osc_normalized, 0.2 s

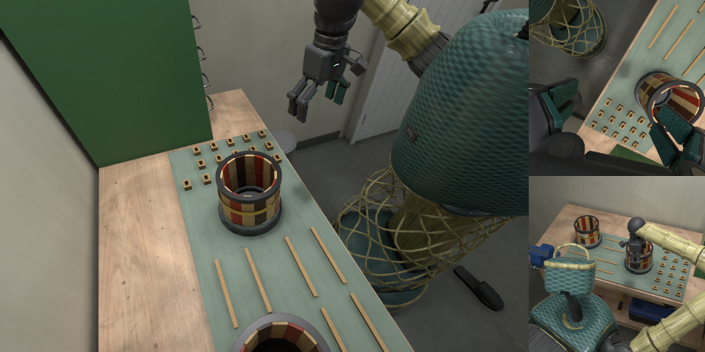R 521 48 293, 2 1 -100, 84 54 2, 112. Base. Camera 691 562 653, -6 -65 -76, -100 8 1

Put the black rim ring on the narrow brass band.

[-0.064, -0.028, 0.009, 0.000, 0.000, 0.000, -0.99, 0.000, 0.000, 0.000]
